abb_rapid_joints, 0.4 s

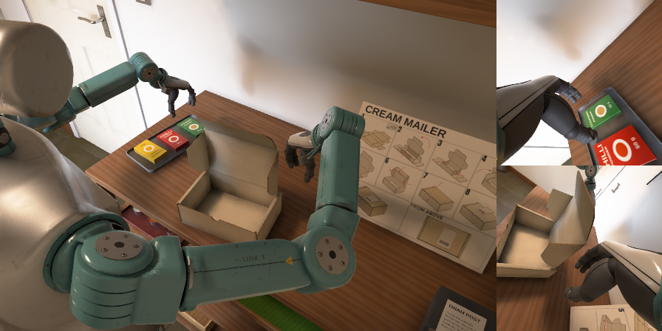R joints 69 34 -51 76 85 -77 -39, 562 -170 194, 0 0 -100, 34 94 0, 45, tips 15 17 124, 21 77 126, 4 77 125. L joints 55 39 -38 69 42 -63 18, 632 368 112, 0 0 -100, -100 -6 0, 73, tips 15 -3 124, 21 -90 126, 4 -90 125. Torso joints 372. Base. Camera -25 -551 847, 54 51 -68, 67 -75 -3
T_ROB_R: MoveAbsJ [68.7,33.6,-50.8,75.7,85.3,-77.1,-38.8], vmax, fine, tool0;
T_ROB_R: g_MoveTo 44.9;
T_ROB_R: Set_thumb [15.0,16.8,124.4];
T_ROB_R: Set_index [20.9,76.7,125.6];
T_ROB_R: Set_middle [4.3,76.6,125.2];
T_ROB_L: MoveAbsJ [54.5,39.0,-37.9,69.1,42.2,-63.2,18.2], vmax, fine, tool0;
T_ROB_L: g_MoveTo 72.6;
T_ROB_L: Set_thumb [14.7,-2.8,124.4];
T_ROB_L: Set_index [21.2,-90.3,125.5];
T_ROB_L: Set_middle [4.0,-90.5,125.4];
Set_torso [372.5];
Set_base [0.0,0.0,0.0];

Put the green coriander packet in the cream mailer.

T_ROB_R: MoveAbsJ [70.1,31.5,-50.8,70.5,86.5,-78.5,-43.7], vmax, fine, tool0;
T_ROB_R: g_MoveTo 44.4;
T_ROB_R: Set_thumb [15.2,16.4,124.4];
T_ROB_R: Set_index [20.8,76.3,125.5];
T_ROB_R: Set_middle [4.4,75.9,125.2];
T_ROB_L: MoveAbsJ [54.5,38.9,-37.9,68.9,42.2,-63.1,18.1], vmax, fine, tool0;
T_ROB_L: g_MoveTo 73.0;
T_ROB_L: Set_thumb [14.8,-3.4,124.3];
T_ROB_L: Set_index [21.2,-90.7,125.3];
T_ROB_L: Set_middle [4.0,-90.3,125.4];
Set_base [-0.6,22.6,-2.3];
